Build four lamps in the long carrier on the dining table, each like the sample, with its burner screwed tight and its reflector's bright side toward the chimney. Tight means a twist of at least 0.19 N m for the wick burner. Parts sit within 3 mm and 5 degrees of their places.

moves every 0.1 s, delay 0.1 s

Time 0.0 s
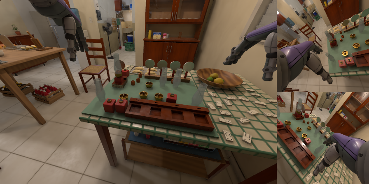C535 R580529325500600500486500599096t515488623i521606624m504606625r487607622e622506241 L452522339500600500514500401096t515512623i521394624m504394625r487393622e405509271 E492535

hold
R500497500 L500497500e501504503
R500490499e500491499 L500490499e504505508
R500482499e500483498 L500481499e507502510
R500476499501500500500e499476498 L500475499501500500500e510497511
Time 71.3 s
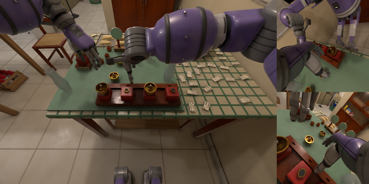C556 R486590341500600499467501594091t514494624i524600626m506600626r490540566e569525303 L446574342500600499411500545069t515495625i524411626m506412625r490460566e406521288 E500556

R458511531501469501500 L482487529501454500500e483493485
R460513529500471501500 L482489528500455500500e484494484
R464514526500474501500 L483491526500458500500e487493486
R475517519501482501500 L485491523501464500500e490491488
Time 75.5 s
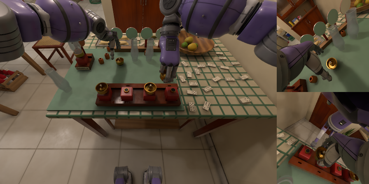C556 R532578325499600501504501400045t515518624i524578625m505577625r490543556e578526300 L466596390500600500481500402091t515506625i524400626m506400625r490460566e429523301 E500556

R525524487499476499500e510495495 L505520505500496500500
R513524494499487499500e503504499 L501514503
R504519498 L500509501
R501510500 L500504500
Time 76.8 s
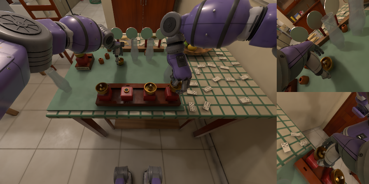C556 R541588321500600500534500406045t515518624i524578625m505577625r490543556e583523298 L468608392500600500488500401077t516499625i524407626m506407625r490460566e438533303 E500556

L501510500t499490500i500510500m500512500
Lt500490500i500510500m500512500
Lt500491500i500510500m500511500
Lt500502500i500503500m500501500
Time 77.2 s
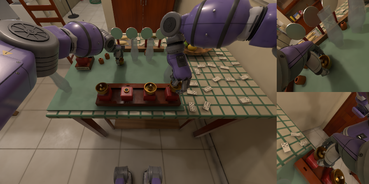C556 R541588321500600500534500406045t515518624i524578625m505577625r490543556e583523298 L468612392500600500488500401050t515487625i524421626m506423626r490460566e440536303 E500556

Lt500491499i500504499m500505498r500500499
Lt501476495i499509498m500510496r500500497
L500496498t503465491i498514497m499516495
L501492495500499500500r500500497
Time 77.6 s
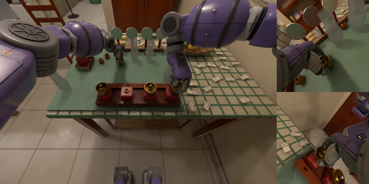C556 R541588321500600499534500406045t515518624i524578625m505577625r490543556e583523298 L468612392500600500488500401047t515485624i524424625m506424625r490460564e440536303 E500556

L503489485500496500500t503465490i498518496m499520494r500500497e483481498
L507487472500493500500t502466491i499519496m500521494e474476495
L509483460500490500500r500500497e467476491
L512478452500487500500e470476490
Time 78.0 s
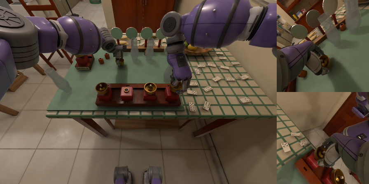C556 R541588321500600499534500406045t515518624i524578625m505577625r490543556e583523298 L470608384500600500495500400046t515485625i524424625m506424625r490460561e433529302 E500556

L514477447500485500500t502465490i498517496r500499497
L515476444500485500500
L515476443499485500500e490477494
L514476441499485500500r500499499e497478495
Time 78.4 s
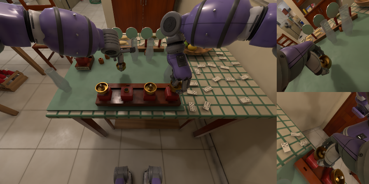C556 R541588321500600499534500406045t515518624i524578625m505577625r490543556e583523298 L476598362500600501515501401046t515485625i524425625m506425626r490459557e423520298 E500556

L514476442499485500500e502480497
Ri497480496m501483496 L514477442498484500500e507482499
L514478443498485500500r500499499e513484501
L513481447499486501500e516486503
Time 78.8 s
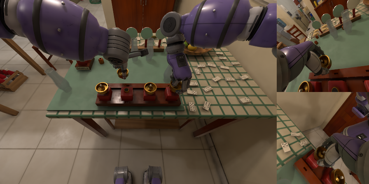C556 R541588321500600499534500406045t515517624i524578625m506577625r490543556e583523298 L482588338501600501537501407046t515485624i524425625m506425626r490458557e423512297 E500556

L511491457498488501500e516491504
L509500467498491500500
L505509481498495501500
L502510492
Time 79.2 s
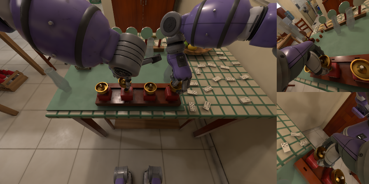C556 R541588320500600499534500406045t515517624i523579625m506577625r490543556e583523298 L486585322500600501550501413046t515485624i524425625m506425626r490457556e429507298 E500556

L500509499
L500504500
hold
hold
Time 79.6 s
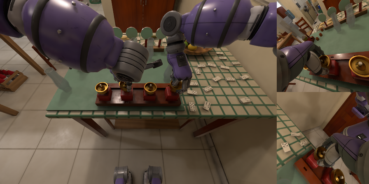C556 R541588320500600500534500406045t515517624i523579625m506577625r490543556e583523298 L486587321500600500550500414046t515485624i524425625m506425626r490457556e430509299 E500556

R499504500 L500504499501500499500
R498508501500501499500 L500508499
R498509501 L500509499
R499506501 L500506500
R500504500 L500504500
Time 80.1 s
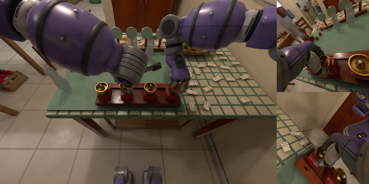C556 R541590321501600499533499406045t515517624i523579625m506577625r490543556e582524298 L486590320500600501550501414046t515485624i524425625m506425626r490457556e431511300 E500556

R500503500500502500500 L500503500501502500500
R500501500500513500500 L500502500501514500500
R500501500500528500500e510501495 L500501500500528500500e478493491
R501502500500543499500 L499500501499542500500
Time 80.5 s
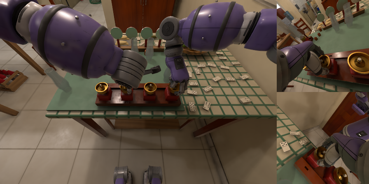C556 R541591321501600500527499404045t514517624i523579625m506577625r490543556e582525298 L486591321500600502544501410046t515485624i524425625m506425626r490457556e429512299 E500556

R501502500499552499500 L500500500500552500500e454491477
R501501500499557500500e534503479 L500500500500557500500
R501501500500558500500 L500500500500558500500
R500502500500553500500t505535490m500484495 L500501500500553499500e478484480
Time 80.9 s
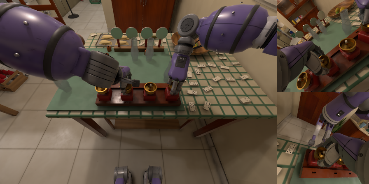C556 R541591321501600499458499409045t514517624i523578625m506577625r490543556e593527292 L487592321501600500476500403046t515485624i524425625m506425626r490457556e413508291 E500556

R500501500500550501500e534499470 L500501499499551499500
R500501500500539501500 L499501499499540499500e520462496
R500501500500526501500 L499500500500526499500e520474500
R500501500500517501500 L498500501500516500500e510489501
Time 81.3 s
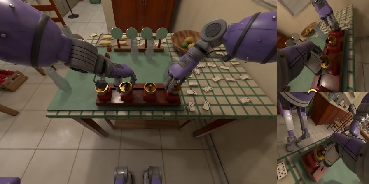C556 R541592321500600498410499457045t514517624i523578625m507576625r490543556e606526281 L487592320501600499419500441045t515485624i524425625m506425626r490457556e412497286 E500556

R500501500500513500500 L498500502500513500500e500502501
R500501500500512500500 L500501501500513500500e492512501
R499501500500512500500 L501501500500513500500
R499501500500512501500 L500501500500513500500t500465490
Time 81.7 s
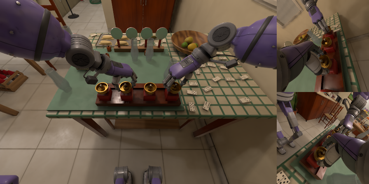C556 R541592321500600499402499478045t514517624i523578625m507576625r490543556e610526277 L486592321501600499409501459045t516485624i524425625m506425626r490457556e413497286 E500556

R499501500500512501500 L499500501500513500500
R500501499500513500500 L499500501500513500500
R500501499500518500500 L500501500500518500500e490534502
R500502500499528499500e510490484 L499501500500529500500e493545505
